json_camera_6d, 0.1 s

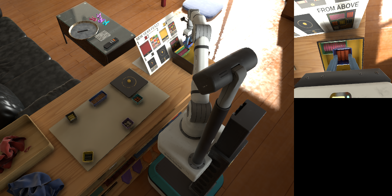R 305 -413 1705, 0 59 81, 71 -57 42, 34. Base. Camera 1308, 0 -59 -81
{"arm": {"position": [0.305, -0.413, 1.705], "rotation": [-0.708, -0.571, 0.416, 0.706, -0.572, 0.417], "gripper": 0.034}, "base": [0.000, 0.000, 0.000]}

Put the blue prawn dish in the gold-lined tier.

{"arm": {"position": [0.328, -0.435, 1.729], "rotation": [-0.708, -0.573, 0.413, 0.706, -0.576, 0.412], "gripper": 0.038}, "base": [0.000, 0.000, 0.000]}
